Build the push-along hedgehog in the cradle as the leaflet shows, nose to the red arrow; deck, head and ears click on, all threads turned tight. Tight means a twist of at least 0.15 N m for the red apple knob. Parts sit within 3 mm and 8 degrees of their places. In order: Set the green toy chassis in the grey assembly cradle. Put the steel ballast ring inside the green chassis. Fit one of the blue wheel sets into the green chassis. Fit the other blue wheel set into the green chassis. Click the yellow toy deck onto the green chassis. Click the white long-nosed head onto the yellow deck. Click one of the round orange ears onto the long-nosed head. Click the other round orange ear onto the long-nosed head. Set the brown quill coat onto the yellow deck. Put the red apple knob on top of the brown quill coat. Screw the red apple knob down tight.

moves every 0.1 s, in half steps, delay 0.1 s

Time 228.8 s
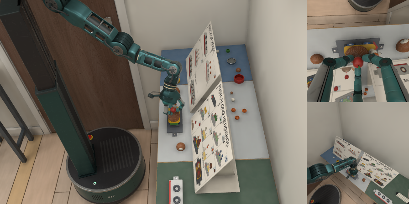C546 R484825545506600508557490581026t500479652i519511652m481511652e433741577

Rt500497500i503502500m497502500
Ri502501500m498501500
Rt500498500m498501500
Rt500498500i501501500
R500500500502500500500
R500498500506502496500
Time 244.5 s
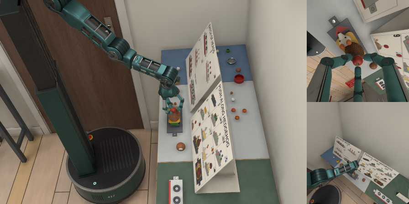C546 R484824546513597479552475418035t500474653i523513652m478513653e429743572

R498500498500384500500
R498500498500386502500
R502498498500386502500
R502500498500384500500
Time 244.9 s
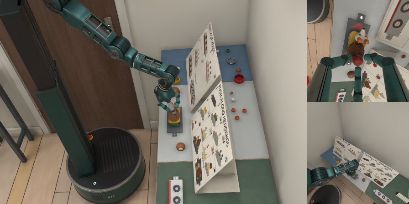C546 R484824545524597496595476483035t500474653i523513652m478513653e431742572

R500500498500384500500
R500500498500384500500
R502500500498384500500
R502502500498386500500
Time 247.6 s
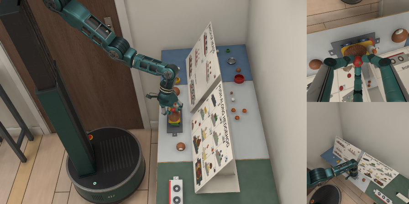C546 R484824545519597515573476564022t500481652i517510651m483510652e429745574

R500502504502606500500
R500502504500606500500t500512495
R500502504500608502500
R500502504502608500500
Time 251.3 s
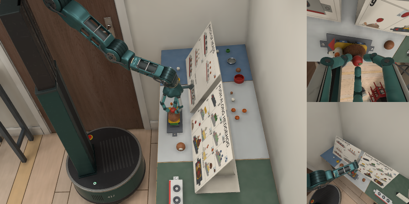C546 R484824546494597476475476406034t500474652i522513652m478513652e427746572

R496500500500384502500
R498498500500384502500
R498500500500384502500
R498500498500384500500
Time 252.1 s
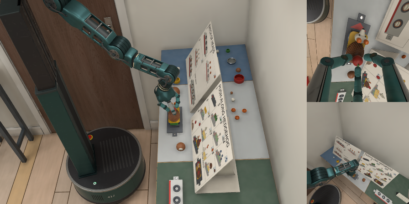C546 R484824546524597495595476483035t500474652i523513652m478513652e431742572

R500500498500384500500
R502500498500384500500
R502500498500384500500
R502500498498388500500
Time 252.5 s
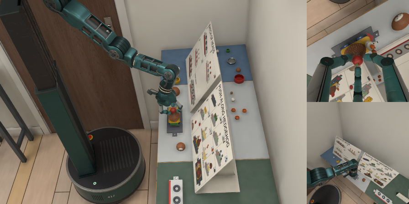C546 R484824545519597515577475559035t500474652i523513652m478513652e429744574

R502500498498396500500
R502500500500412500500
R502500500500446500500
hold
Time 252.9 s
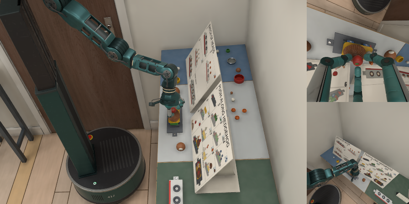C546 R484824545504597524518476595035t500474652i523513652m478513652e427747575

hold
hold
Rt500505500i496498500m504498500
hold
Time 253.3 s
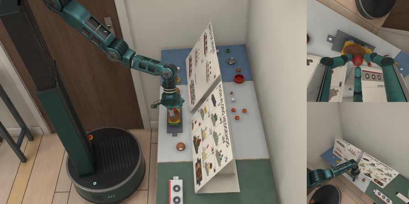C546 R484824545502597524509476597035t500474652i523513652m478513652e427747575

Rt500505500i496498500
Rt500503500i496498500m504498500
Rt500503498i496498498m503498498
Rt500507497i491495496m508495496
Rt500511495i487492493m512493493
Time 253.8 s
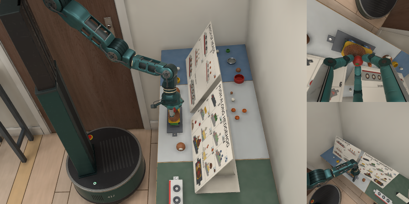C546 R484824545502597524510476597024t500480652i518510652m483510651e426747575

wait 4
R500500500
R500500500500516500500
R498502500500548500500
R498502502500576500500
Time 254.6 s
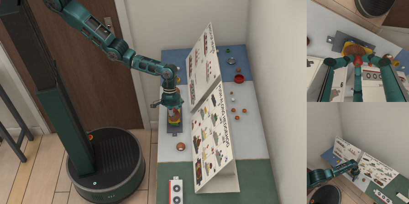C546 R484824545504597524517476595022t500481652i517510652m483510651e427747575

R496502502500594500500
R496502504500602500500t500511495i487492493m512492494
R498502504500606500500
R498502504500608502500
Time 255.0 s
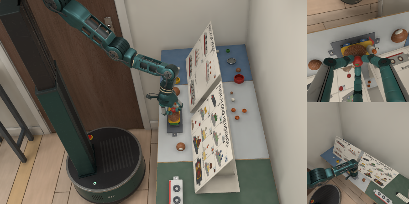C546 R484824545519597516573475564022t500481652i517510651m483510651e429745574

R498502504500608502500
R500502504500606500500
R500502504500606500500
R502502504500606500500
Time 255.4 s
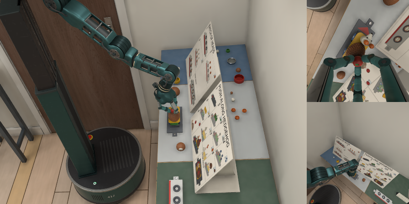C546 R484824546524597498597475496022t500481652i517510651m483510651e431742573

R502502502502606500500
R502502502502606500500
R504502502500606500500
R504502502500608500500
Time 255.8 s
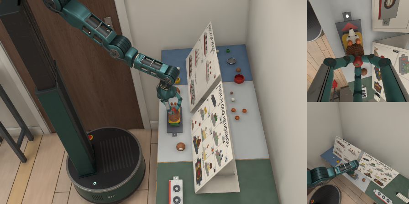C546 R484824546516597482568476430022t500481652i517510651m483510651e431741571

R504502500500608498500
R504502500500606498500
R504502498500606498500
R504502498500606498500
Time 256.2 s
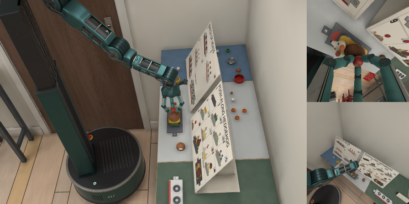C546 R484824546499597475501475403022t500481652i517510651m483510651e429743572

R502502498500608498500
R502502496500608498500
R502502496500606500500
R502502496500606500500
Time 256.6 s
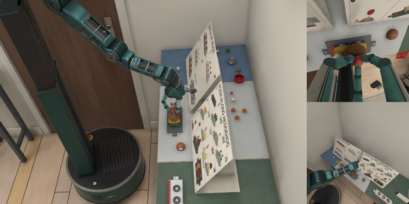C546 R484824546483597483433476430022t500481652i517510651m483510651e426747573

R502502496498606500500
R500502496498600498500
R500502498498590498500
R500502498500566498500m512492494
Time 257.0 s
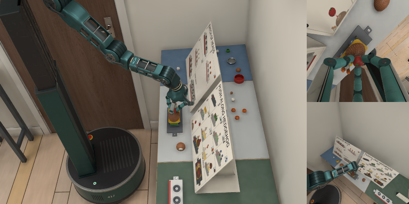C546 R484825546476597498403476492022t500481652i517510651m483510651e424748574

R500502500500532500500i487492493m512492494
Ri487492493m512492494
Rm512492494
Rm512492494
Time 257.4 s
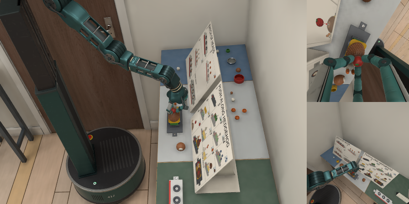C546 R484825546476597504404476513022t500481652i517510651m483510651e424749574

R500500500500500500500t500506498i493496497m506496497
Rt500499500i499500500m501500500
R500498500i501500500m499500500
Rt500498500i501501500m499501500
R500498502500482500500t500498500i502501500m498501500
R498498502500448500500t500498500i502501500m498501500
R498498502500416500500
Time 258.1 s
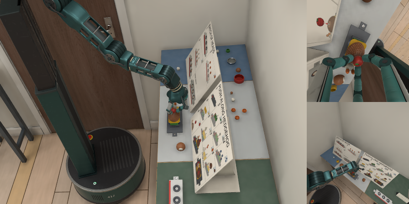C546 R484824546476597503403476509027t500478652i519511652m481511651e424749575

R498500504500396500500
R500500504500388500500
R498500504500386500500t500499500i501501500m499501500
R498498502500384500500t500498500
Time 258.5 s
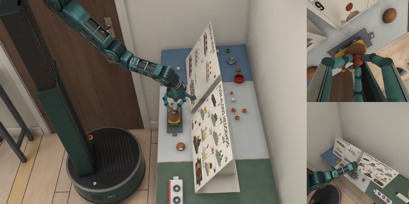C546 R484824546480597486419475446030t500477652i520512652m480512651e424748574

R498498502502384500500i502501500m498501500
R498500500502384502500t500498500m498501501
R496500500500384502500
R498500500500384500500
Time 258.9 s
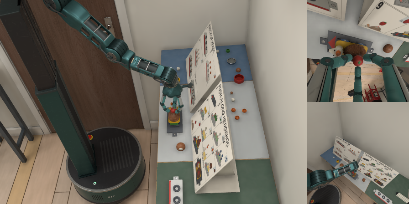C546 R484824546496597476485475404034t500475652i522513652m478512652e427745572

R498500500502386500500
R498498498502384500500
R496498498500384502500
R496500498500384502500
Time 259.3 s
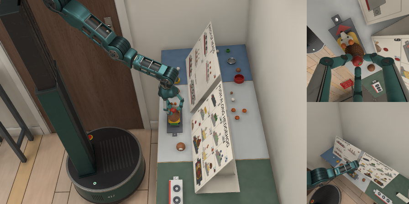C546 R484824546515597481560476424035t500474652i522513652m477513652e430742571

R498500498500384500500
R500500498500384500500
R500500500500384500500
R502500500500384500500
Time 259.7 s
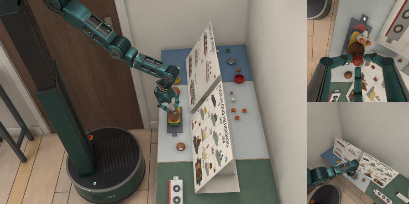C546 R484824545524597499597476493035t500474652i522513652m477513652e431741572

R502500498498384500500
R502500498498386500500
R502500498500386500500
R502500498500390500500
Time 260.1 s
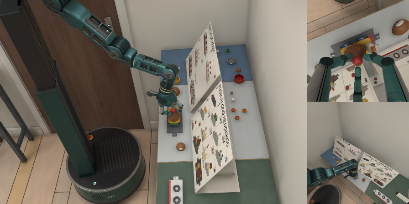C546 R484824545518597517571476566035t500474652i522513652m477513652e429744574

R502500498498402500500
R500500500498430500500
R502500500500464500500
R500502502500490500500
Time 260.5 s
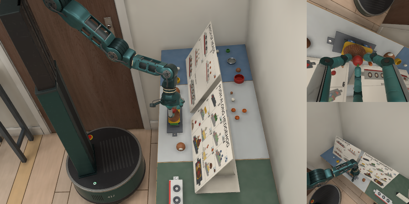C546 R484824545503597524514476596035t500474652i522513652m477513652e427747575

R500500500
hold
hold
Rt500504500i497498500m504498500
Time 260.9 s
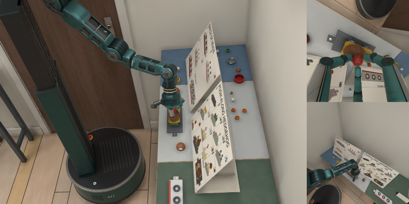C546 R484824545502597524509476597035t500474652i522513652m477513652e426747575

hold
Rt500504500m504498500
Rt500504500i497498500m504498500
Rt500501500i499500500m501499500
Rt500504498i495497498m506497497
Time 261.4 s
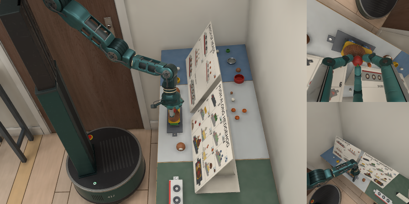C546 R484824545502597524509476597026t500479652i518511652m482511653e426747575

Rt500507496i491495495m510494494
Rt500505498i495497498m506496497
Rt500505498i494497497m507496497
Rt500507498i493496497m508495496
R500500500t500507497i492495496m509494495
hold
R500502500500516500500
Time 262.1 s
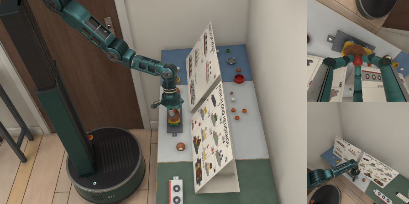C546 R484824545502597524509476597023t500480652i517510651m483510651e427747575

R498502502500548500500
R498502502500576500500
R496502502500594500500
R496502502500602500500t500508497i491494496m510494495
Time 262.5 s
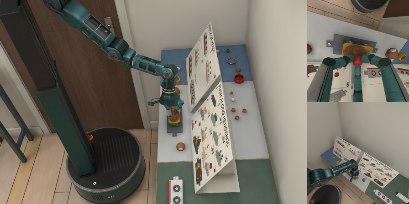C546 R484824545509597522537476590022t500480651i517510651m483510651e428746575

R498502504500606500500t500510496i489493495m512493494
R498502504500608500500t500511495i487492493m514492493
R498502504500608500500i488493494
R500502504502606500500
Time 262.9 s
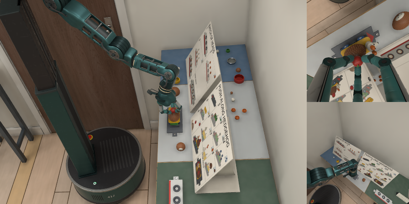C546 R484825546522597510588476541022t500480651i516509651m483510651e430743574

R500502504502606502500m513492493
R502502504502606500500
R502502504500606500500
R502502504500606500500
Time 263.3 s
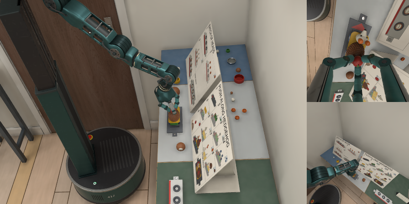C546 R484825546523597492592476469022t500480651i516509651m484509651e431741572

R502502502502608500500
R504502502502608498500
R504502502500606500500
R504502500500606500500
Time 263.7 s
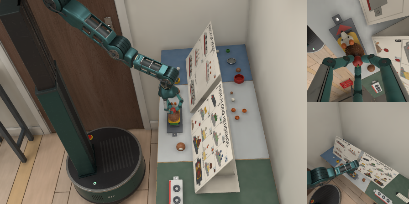C546 R484825546511597478545476414022t500480651i516509651m484510651e430742571

R504502500500606498500
R504502498500606498500
R504502498500608498500
R504502498500608498500
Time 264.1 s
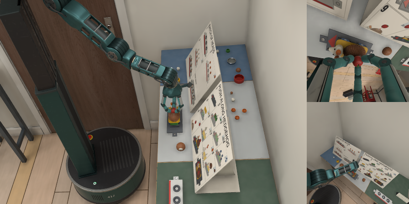C546 R484825546493597477474475407022t500480651i516509651m484509651e428745572

R502502496498606500500
R502502496498606500500
R502502496498606500500
R500502496500600498500
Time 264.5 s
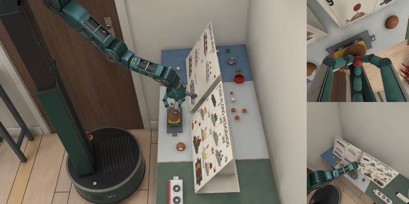C546 R484825546478597488417475451022t500480651i516509651m484509651e425747573

R500502498500590498500
R500502498498566498500
R500502500498532500500
hold
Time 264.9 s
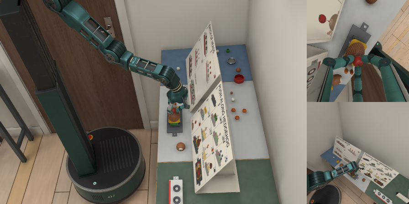C546 R484825546476597503403476509022t500480651i516509651m484510651e424749574

hold
R500500500500500500500t500508497i491494496m510493496
Rt500503499i497498499m503498499
R500498500t500499500i501500500m499500500
R500498500500494500500t500499500
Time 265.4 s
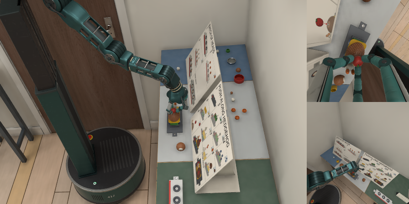C546 R484825546476597503404476513023t500480652i517510651m483510652e424750575

R500498502500466500500t500498500i501501500m499501500
R500498502500432500500t500498500i502501500m498501500
R500498504500406500500
R498500504500392500500t500499499
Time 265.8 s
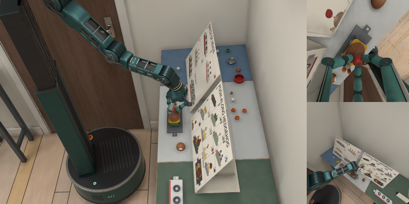C546 R484824546476597495405476482028t500477652i519511651m481511652e424749574

R498500504500386500500t500499500i502501500m498501500
R498500502502384500500t500498501i502501501m498501501
R498498502502384500500i502501501m497501501
R498500500500384500500i502501501
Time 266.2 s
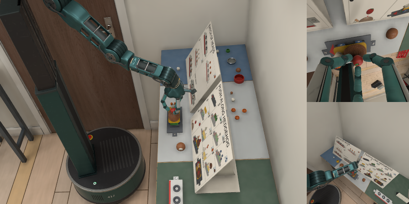C546 R484824546487597480447476419032t500475652i521512652m479512652e425747573

R496500500500384500500t500499500
R498498500500384502500
R496500500500384502500
R498500500500384500500
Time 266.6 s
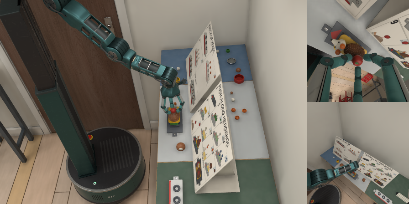C546 R484824546506597476524475406035t500474652i522513652m478513653e428744572

R498500500502384500500
R498498498500384502500
R498498498500384502500
R498500498500384502500
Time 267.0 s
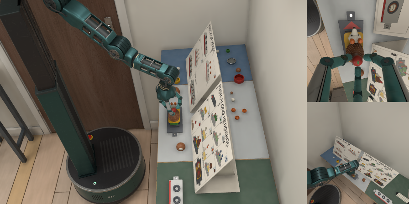C546 R484824546522597488586476455035t500474652i522513652m478513653e431741571

R500500498500384500500
R500500498500386500500
R500500498500384500500
R502500498500384500500
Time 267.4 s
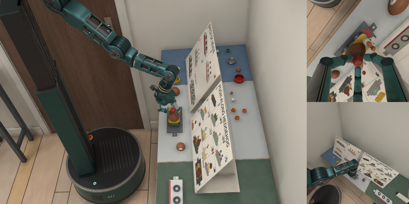C546 R484824545523597508592476532035t500474652i522513652m478513653e430742573

R502500500498384500500
R504500500498386500500
R504500498498396500500
R502500498500412500500
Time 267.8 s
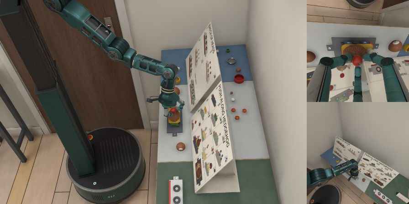C546 R484824545510597522539476589035t500474652i522513652m478513653e428746575

R500500498500448500500
R500500500500480500500
hold
hold
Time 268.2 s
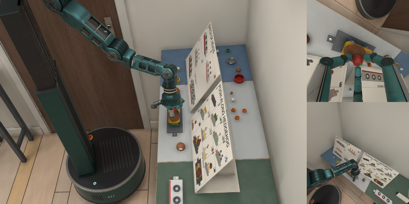C546 R484824545502597524509476597035t500474652i522513652m478513653e427747575

Rt500502500i498499500m503498500
Rt500505500i496498500m505497500
hold
Rt500505500i496498500m504498500
Rt500501499i498499499m503498498
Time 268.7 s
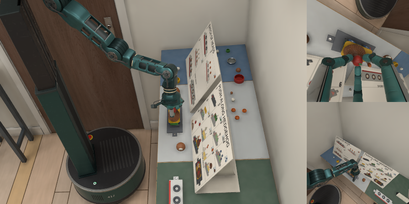C546 R484824545502597524509476597028t500477652i519511652m482511653e427747575

Rt500506497i493496496m508495495
Rt500510495i487493493m514492492
Rt500512495i486492492m515491492
hold
Ri487492493m514492493
